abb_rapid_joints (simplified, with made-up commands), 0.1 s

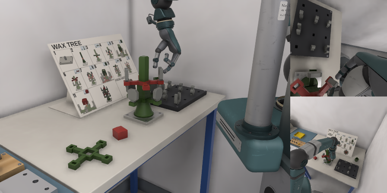R joints -43 22 97 74 121, 388 334 988, -26 46 -85, 7 -87 -49, 14, tips 15 27 124, 15 67 125, 6 44 70. Torso joints 580. Base. Camera -572 439 1220, 94 -5 -34, -5 -100 1
MoveAbsJ [-42.9,22.1,97.0,73.9,121.5], v10, fine, tool0;
g_MoveTo 14.1;
Set_thumb [15.3,26.5,124.5];
Set_index [14.9,67.3,125.4];
Set_middle [6.5,44.0,69.9];
Set_torso [580.4];
Set_base [0.0,0.0,0.0];

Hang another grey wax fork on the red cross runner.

MoveAbsJ [-42.8,21.2,96.3,75.5,121.4], v80, fine, tool0;
g_MoveTo 13.2;
Set_thumb [15.2,27.0,124.4];
Set_index [15.0,67.0,125.1];
Set_middle [6.4,44.0,71.4];
